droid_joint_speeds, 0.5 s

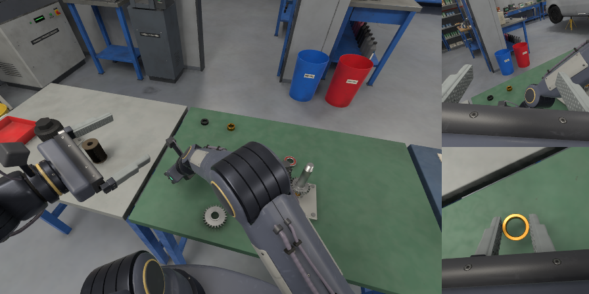R joints -60 72 -22 78 63 20 108, 442 308 45, 23 57 -79, 93 -37 0, 35. L joints 29 -43 -23 136 63 68 54, 278 280 393, 89 -45 -7, -45 -84 -30, 110. Torso joints 539. Base. Camera 47 23 700, 64 17 -75, 26 -97 0

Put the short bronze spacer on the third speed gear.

[0.15, -0.59, -0.04, 0.62, 0.06, -0.02, -0.35, 1.00, 0.00, 0.00, -0.01, 0.00, 0.00, 0.00, 0.00, 0.00, 0.001, 0.000, 0.000, 0.000]
